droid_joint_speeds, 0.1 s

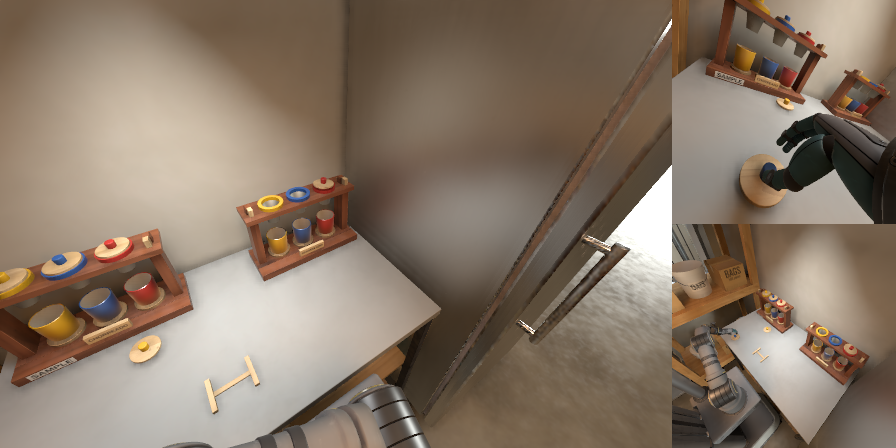R joints -77 57 3 68 -57 73 148, 309 487 61, 34 19 -92, 80 -58 17, 36, tips 13 15 104, 20 64 105, 5 63 106. Torso joints 586. Base. Camera 11 114 710, 66 -43 -62, -54 -84 0

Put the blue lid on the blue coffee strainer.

[0.00, 0.00, 0.00, 0.00, 0.00, 0.00, 0.00, 0.55, 0.000, 0.000, 0.000, 0.000, 0.000, 0.000, 0.000, 0.000, 0.000, 0.000, 0.000, 0.000, 0.00]
